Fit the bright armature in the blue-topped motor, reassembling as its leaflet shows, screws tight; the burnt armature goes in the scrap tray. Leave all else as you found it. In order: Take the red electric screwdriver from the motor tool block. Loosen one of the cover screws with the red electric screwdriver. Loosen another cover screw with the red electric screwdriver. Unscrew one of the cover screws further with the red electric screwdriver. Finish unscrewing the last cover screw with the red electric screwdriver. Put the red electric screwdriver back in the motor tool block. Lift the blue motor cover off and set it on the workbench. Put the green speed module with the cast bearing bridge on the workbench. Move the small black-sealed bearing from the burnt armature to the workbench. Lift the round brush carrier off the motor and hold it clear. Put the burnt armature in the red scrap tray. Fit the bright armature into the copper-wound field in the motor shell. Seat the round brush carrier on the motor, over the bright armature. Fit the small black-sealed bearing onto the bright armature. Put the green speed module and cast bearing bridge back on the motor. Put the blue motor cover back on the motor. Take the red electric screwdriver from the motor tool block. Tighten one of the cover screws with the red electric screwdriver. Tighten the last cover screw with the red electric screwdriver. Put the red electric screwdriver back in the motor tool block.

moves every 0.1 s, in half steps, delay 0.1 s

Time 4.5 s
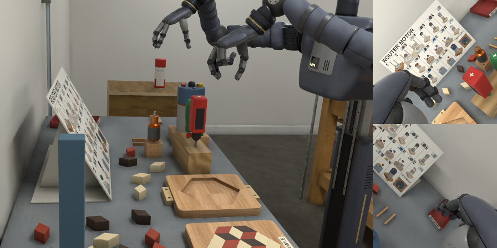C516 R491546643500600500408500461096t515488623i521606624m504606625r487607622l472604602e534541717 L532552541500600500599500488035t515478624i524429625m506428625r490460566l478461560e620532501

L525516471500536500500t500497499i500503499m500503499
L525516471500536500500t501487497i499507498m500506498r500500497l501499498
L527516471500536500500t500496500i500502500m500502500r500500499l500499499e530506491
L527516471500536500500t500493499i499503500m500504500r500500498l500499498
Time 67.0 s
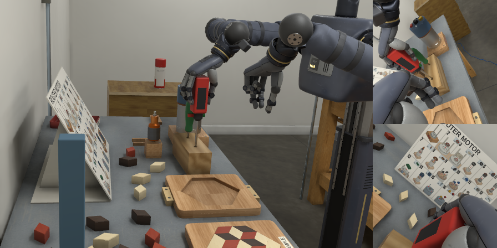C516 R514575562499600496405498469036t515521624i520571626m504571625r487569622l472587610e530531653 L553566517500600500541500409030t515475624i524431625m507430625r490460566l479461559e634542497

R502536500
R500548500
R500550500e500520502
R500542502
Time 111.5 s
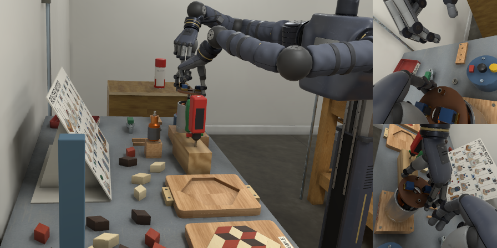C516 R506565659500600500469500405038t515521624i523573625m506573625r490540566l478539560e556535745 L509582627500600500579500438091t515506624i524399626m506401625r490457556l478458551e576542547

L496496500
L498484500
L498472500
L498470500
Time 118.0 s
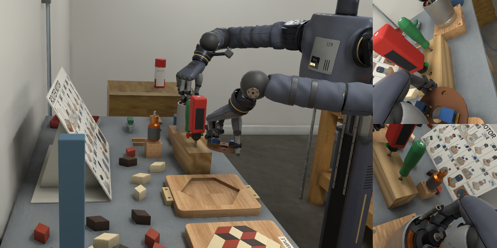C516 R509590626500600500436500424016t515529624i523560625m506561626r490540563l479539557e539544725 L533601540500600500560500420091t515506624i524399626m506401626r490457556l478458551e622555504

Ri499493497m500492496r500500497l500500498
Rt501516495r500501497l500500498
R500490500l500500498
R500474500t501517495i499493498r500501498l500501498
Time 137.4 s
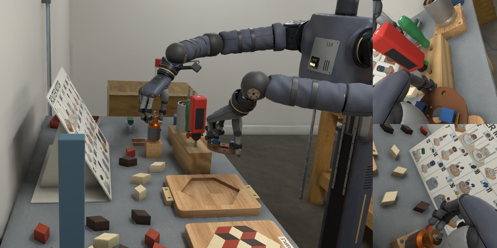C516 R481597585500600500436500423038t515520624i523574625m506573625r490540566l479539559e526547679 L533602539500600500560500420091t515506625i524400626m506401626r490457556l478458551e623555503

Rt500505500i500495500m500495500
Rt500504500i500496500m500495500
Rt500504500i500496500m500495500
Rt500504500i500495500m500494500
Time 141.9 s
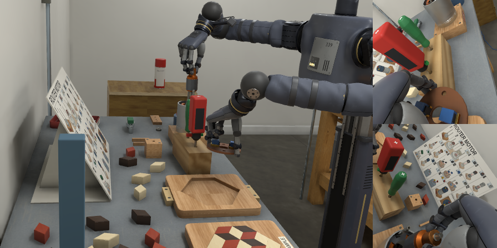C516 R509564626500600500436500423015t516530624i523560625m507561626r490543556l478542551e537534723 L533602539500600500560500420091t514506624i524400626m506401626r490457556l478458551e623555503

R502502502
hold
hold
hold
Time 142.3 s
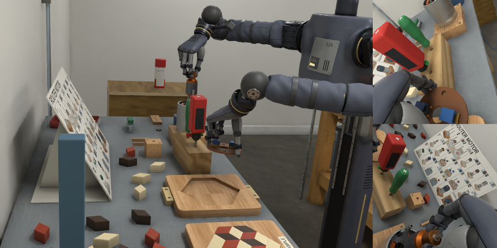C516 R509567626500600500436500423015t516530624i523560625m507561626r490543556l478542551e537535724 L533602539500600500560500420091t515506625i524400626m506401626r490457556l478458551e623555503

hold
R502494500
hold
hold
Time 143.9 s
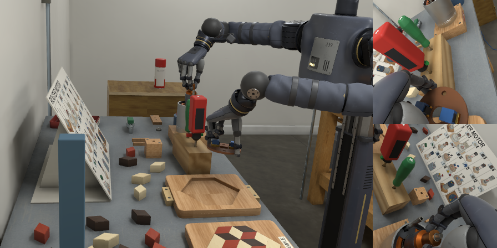C516 R509578627499600500435499424015t516530625i524560625m507560626r490543556l478542551e538538725 L533602539500600500560500420091t515506625i524400626m506401626r490457556l478458551e623555503

R500498500
R500502500502500500500
R500504500
R502504500
R502504500
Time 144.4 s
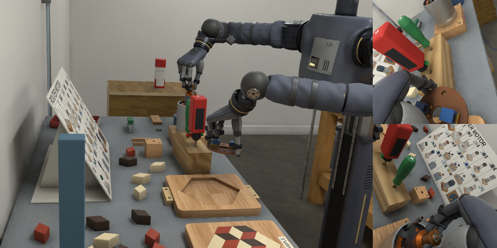C516 R509579627499600501435500424015t516530625i524560625m507560626r490543556l478542551e538538725 L533602539500600500560500420091t515506625i524400626m506401626r490457556l478458551e623555503

R502506500
R500506498
R500508498
R502508500
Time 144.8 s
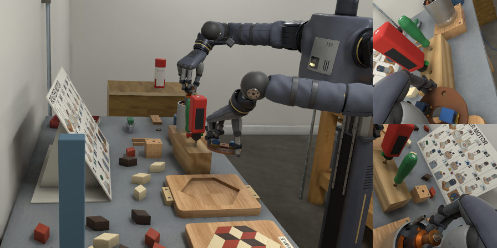C516 R509581627499600501435500424015t516530625i524560625m507560626r490543556l478542551e538539724 L533602539500600500560500420091t515506625i524400626m506401626r490457556l478458551e623555503

R502506500
R502506500
R502508500t500522493i499494498m498485492
R502508502
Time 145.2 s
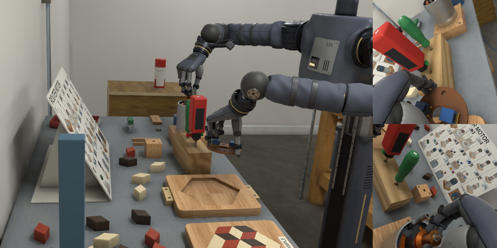C516 R509583626499600501435500424015t516530625i524560625m507560626r490543556l478542551e538540724 L533602539500600500560500420091t515506625i524400626m506401626r490457556l478458551e623555503

R502508502
R502506500
R502506500
R500506500
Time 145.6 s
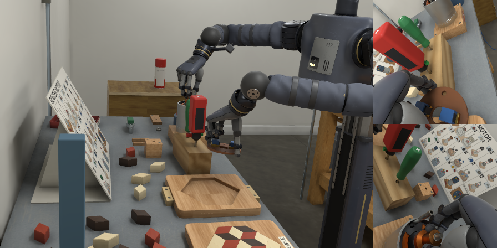C516 R509586626499600501435500424015t516530625i524560625m505560625r490543556l478542551e538541725 L533602539500600500560500420091t515506625i524400626m506401626r490457556l478458551e623555503

R500508500
R502508500
R502508500
R502506500
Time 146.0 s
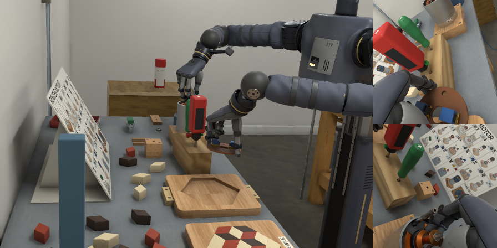C516 R509588626499600501435500424015t516530625i524560625m505560625r490543556l478542551e538542725 L533602539500600500560500420091t515506625i524400626m506401626r490457556l478458551e623555503

R502506500
R500504500
hold
hold
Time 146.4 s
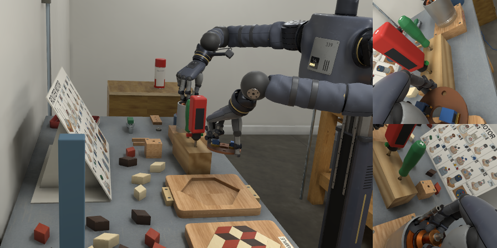C516 R509590626499600501435500424015t516530625i524560625m505560625r490543556l478542551e538543725 L533602539500600500560500420091t515506625i524400626m506401626r490457556l478458551e623555503

hold
R500496500 Lt499488502
hold
hold
hold
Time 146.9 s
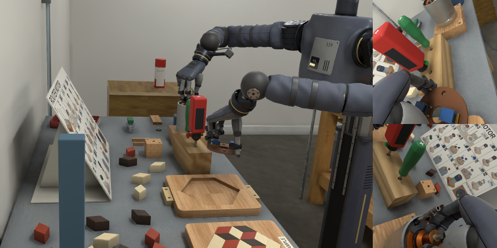C516 R509590626499600501435500424015t516530625i524560625m505560625r490543556l478542551e538543725 L533602539500600500560500420091t515506625i524400626m506401626r490457556l478458551e623555503

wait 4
Rt499520493 L500496500
R502500500t499510497i499497499m500493496 L500478504
Rt500499500i500501500m500501500 L500456510
Rt500499500i500502500m500502500 L498434514500498500500
R500496502t500498500i500503500m500503500 L496420518
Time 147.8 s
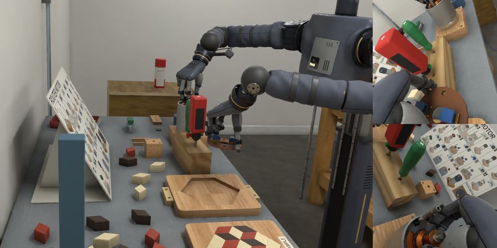C516 R509590626499600501435500424017t516529625i524561625m505561625r490543556l478542551e538543725 L533597540500600500560500420091t515506625i524400626m506401626r490457556l478458551e622553503

R500482502t500497500i500504500m500503500 L496412520
R500464500t500492500i500509500m500509500r500499502l500499502 L496412522
R502440500i500509500m500509500r500499504l500499503 L491418530502498498500e478462504
R502424502t500496500m501507500r501497505l501498506 L489426540502496498500
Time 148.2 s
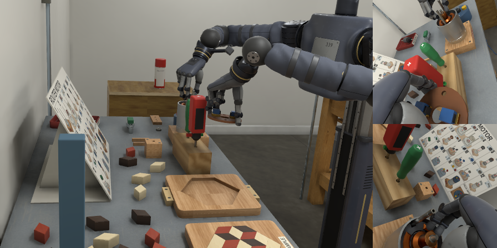C516 R509586626499600501435500424026t516525625i524566625m505566626r490542556l478541551e538541725 L532579544500600500561500421091t515506625i524400626m506401626r490457556l478458551e619547503

R500426510500496500500r500499506l501499504 L485448558502494498500
R498440522500492500500r500500504l500500503 L478474578502492498500
R493460548500484498500r500501503l500500502 L476490585502492498500
R490478572500476498500r500500502 L476496587502494500500
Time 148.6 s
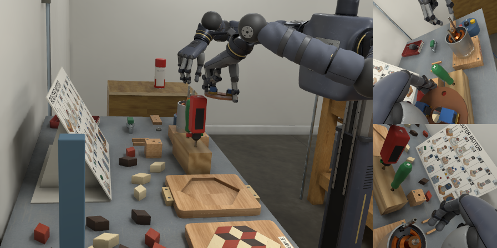C516 R509572628498600501437499422037t515521625i524572625m506573626r490540562l478540556e539536726 L529568554501600502564501423091t514506625i524400626m506401626r490457556l478458551e611541506

R490488590500472498500r500500502l501500501 L476500587502494500500e453492531
R490490596500468498500l501500501 L478502588502492500500
R490490586500470500500r500500501 L478502586502492500500
R491492568500476500500 L478502586502492498500
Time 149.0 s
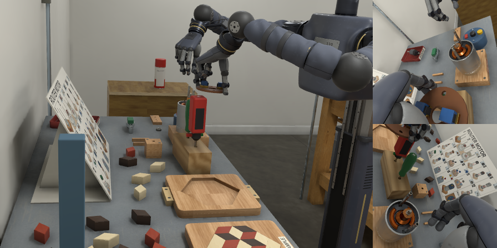C516 R507567647500600501455500411037t515521625i524572625m506573626r490541565l479540558e550535739 L523567576502600503569501427091t514506625i524400626m506401626r490457556l478458551e601540513

R493494550500482498500l500499501 L476502585502492498500t501488502
R495496534500488498500 L476504585502492500500
R498498518500494500500 L476504583502492500500e457492549
L478502586502494500500e457488553
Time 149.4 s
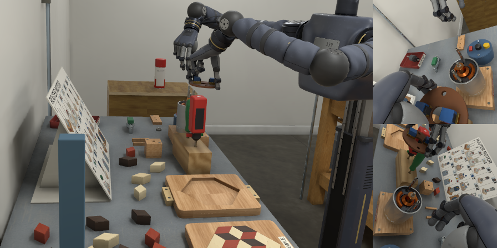C516 R505566658500600500468500405037t515521625i524572625m506573626r490541566l479539559e556534745 L518568595503600505573501432091t515506625i524400626m506401626r490457556l478458551e590540523

L478500586502494500500e457490559
L478502584502492498500e459494563
L478502580502492498500e465494561
L480504572502494500500e471492555
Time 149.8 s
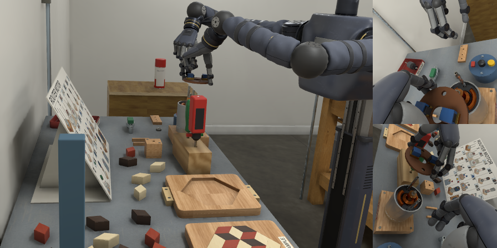C516 R505566659500600500469500405037t515521625i524572625m506573626r490541566l479539560e556534745 L513569614505600506577501436091t515506625i524400626m506401626r490457556l478458551e581537536

R502500500 L487510556502496502500e479500544
L493520536502496500500e487512530
L498528516e496512512
L498526504e500510502
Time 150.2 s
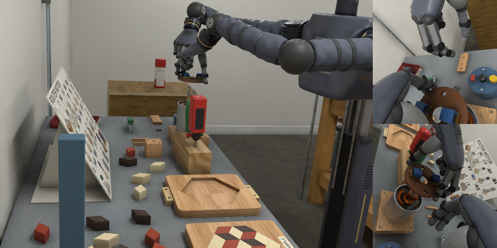C516 R505566659500600500469500405037t515521625i524572625m506573626r490541566l479539560e556534745 L510572627505600508579501439091t515506625i524400626m506401626r490457556l478458551e576538546

L500514500e502510498
hold
L502500500500500502500
hold
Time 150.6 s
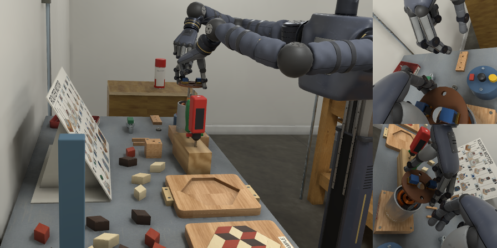C516 R505566659500600500469500405037t515521625i524572625m506573626r490541566l479539560e556534745 L510575627505600508579501439091t515506625i524400626m506401626r490457556l478458551e576540546

hold
L500498498
Lt499488502
L500498498
L500498498
hold
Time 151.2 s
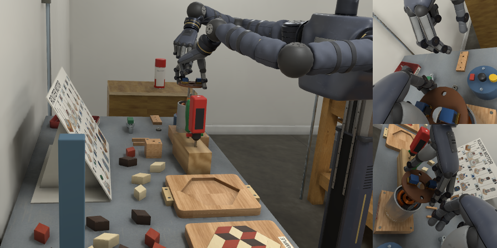C516 R505566659500600500469500405037t515521625i524572625m506573626r490541566l479539560e556534745 L510575627504600508579502439091t515506625i524400626m506401626r490457556l478458551e576540546

hold
Rt500499500i500502501m500499499
Rt499492501i498510502m499491495
Rt499481501i496522502m499475477
Rt500473499i494525499m499475462
Rt500476497i494522496m500483459
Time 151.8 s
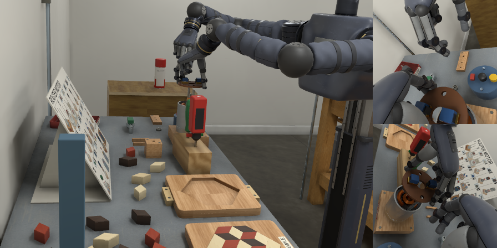C516 R505566659500600500469500405042t515516625i523579627m506566622r490541566l479539560e556534745 L510575627504600508579502439091t515506625i524400626m506401626r490457556l478458551e576540546

Ri497512497m500496477
Ri497505498m501499490
Rm501500495
Rm501499496
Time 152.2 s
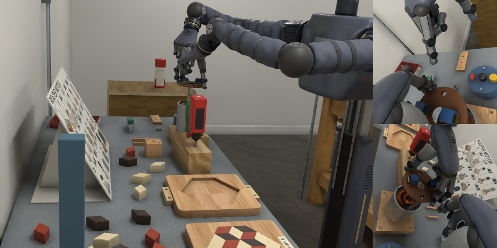C516 R505566659500600500469500405070t515489623i517606624m505544579r490541566l479539560e556534745 L510575627504600508579502439091t515506625i524400626m506401626r490457556l478458551e576540546

hold
hold
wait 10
Rt501506501i500499500 L500504500
Rt501515501i500490500 L500508500502500500500
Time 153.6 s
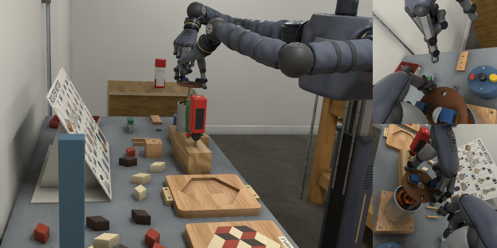C516 R505566659500600500469500405069t515488623i515601625m506543574r490541566l479539560e556534745 L510575627504600508579502439091t515506625i524400626m506401626r490457556l478458551e576540546

Rt500516498i499490500 L502510500
Rt500514492i500493498 L502508500
Rt500514483i500491488 L502506500
Ri501489482
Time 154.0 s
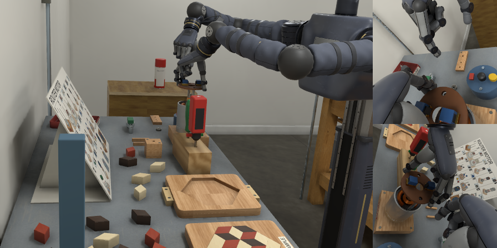C516 R505566659500600500469500405048t515504623i515590626m506543574r490541566l479539560e556534745 L510577627504600509579502439091t515506625i524400626m506401626r490457556l478458551e576541545

Rt501511491i501490485
Rt500504497i501491493 L500500502
Rt500504499i500496498 L498502500
Rt501504499i501495499
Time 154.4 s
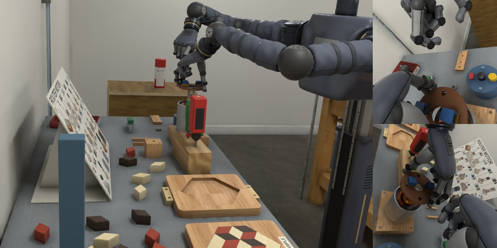C516 R505566659500600500469500405027t516518607i516577608m506543574r490541566l479539560e556534745 L510578627504600509579502439091t515506625i524400626m506401626r490457556l478458551e576541545

Rt500503499 L498502498
Rt500501500i500498500 L500500498
Ri500498500 L504500498
Rt500505499i501493498m500500497r500500498l500501498
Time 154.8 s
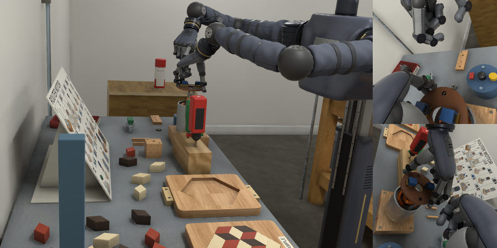C516 R505566659500600500469500405020t516522606i517571607m506543574r490541566l479539560e556534745 L509578627504600509579502439091t515506624i524400626m506401626r490457556l478458551e576542545

Rt500501500i500498500m499500500r500499500l500501500 L502500500
Ri500502501m500500501r500500501 L502500502
Rl501500501 L500500502
L500500500
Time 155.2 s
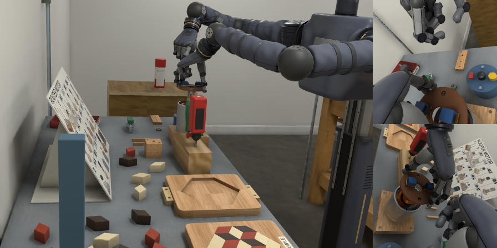C516 R505566659500600500469500405017t516524606i517568607m506543574r490540566l478540559e556534745 L510578627504600509579502439091t515506624i524400626m506401626r490457556l478458551e576542545

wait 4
L500500500
Lt501487502
hold
hold
L502506500
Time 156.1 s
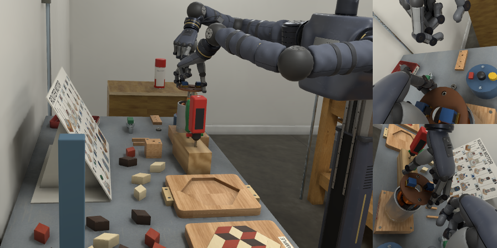C516 R505566659500600500469500405019t516523606i517571608m506543574r490541566l479540560e556534745 L510579627504600509579502439091t515506625i524400626m506401626r490457556l478458551e576542545

L502512500
L500510500
L500504500
hold
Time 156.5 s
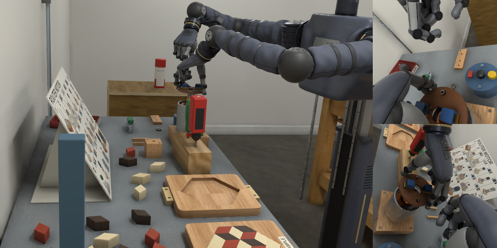C516 R505566659500600500469500405019t516523606i517571608m506543574r490541566l479540560e556534745 L510580627504600509579502439091t515506624i524400626m506401626r490457556l478458551e576543545

L500500498
L502500498
hold
L502500502
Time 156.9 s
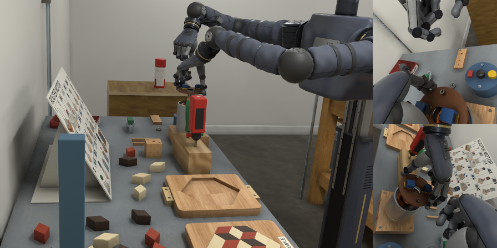C516 R505566659500600500469500405019t516523606i517571608m506543574r490541566l479540560e556534745 L510581627504600509579502439091t515506625i524400626m506401626r490457556l478458551e577543545

hold
L500502502
L500502500
hold
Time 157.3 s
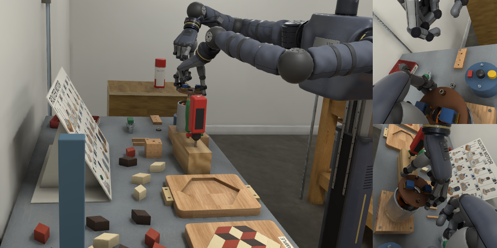C516 R505566659500600500469500405019t516523606i517571608m506543574r490541566l479540560e556534745 L510581627504600509579502439091t515506624i524400626m506401626r490457556l478458551e576543545

hold
L500512500
L500524498500498500500
L502532498
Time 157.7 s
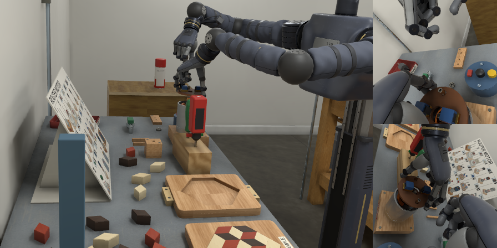C516 R505566659500600500469500405019t516523606i517571608m506543574r490541566l479540560e556534745 L510582627504600509579502439091t515506625i524400626m506401626r490457556l478458551e577544545

L500532498
L500526500
L502526500
L500518500
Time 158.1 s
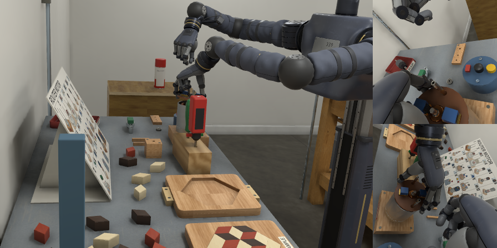C516 R505566659500600500469500405019t516523606i517571608m506543574r490541566l479540560e556534745 L510589627504600509580502440091t515506625i524399626m505402626r490457556l478458551e577548545

L500512500
hold
hold
Lt500488502i499506501m501508500
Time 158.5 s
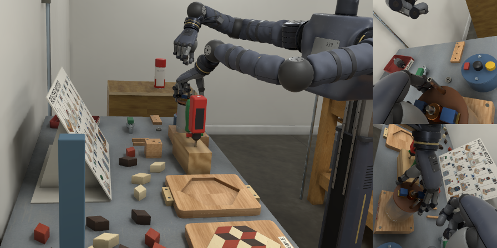C516 R505566659500600500469500405019t516523606i517571608m506543574r490541566l479540560e556534745 L510592627504600509580502440091t515506625i524399626m505402626r490457556l478458551e577549546

hold
hold
L502494500
L502488500
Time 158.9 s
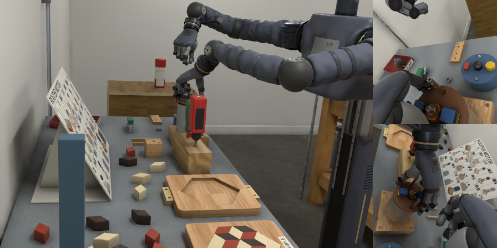C516 R505566659500600500469500405019t516523606i517571608m506543574r490541566l479540560e556534745 L510592627504600509580502440091t515506624i524399626m506402626r490457556l478458551e577549546

L502490500500500502500
hold
hold
L500500500500500498500
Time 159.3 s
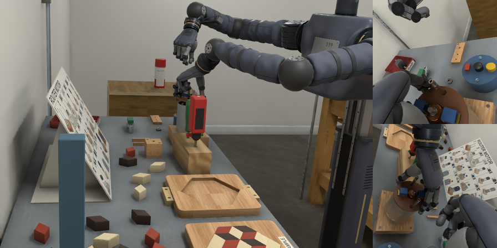C516 R505566659500600500469500405019t516523606i517571608m506543574r490541566l479540560e556534745 L510590627503600509580503440090t515506624i524399626m506402626r490457556l478458551e577549545

L498504498506500488500
L496508496512500478500
L496508496510500484500e496502508
Le498498502
